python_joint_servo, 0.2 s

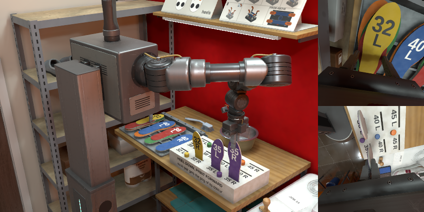R joints 97 52 -122 126 -66 -12 -106, 391 -343 981, 1 0 -100, 100 -7 1, 4. L joints 70 34 -123 45 -45 16 -67, 559 474 784, 0 0 -100, -1 -100 0, 66. Torso joints 863. Base. Camera -682 -1155 1722, 59 71 -39, 76 -65 -4
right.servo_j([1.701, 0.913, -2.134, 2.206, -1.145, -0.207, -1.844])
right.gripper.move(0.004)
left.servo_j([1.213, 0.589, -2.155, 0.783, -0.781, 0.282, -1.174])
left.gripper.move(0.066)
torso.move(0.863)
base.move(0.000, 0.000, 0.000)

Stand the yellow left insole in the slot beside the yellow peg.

right.servo_j([1.687, 0.911, -2.136, 2.199, -1.137, -0.219, -1.851])
right.gripper.move(0.000)
left.servo_j([1.212, 0.589, -2.155, 0.781, -0.780, 0.282, -1.174])
left.gripper.move(0.050)
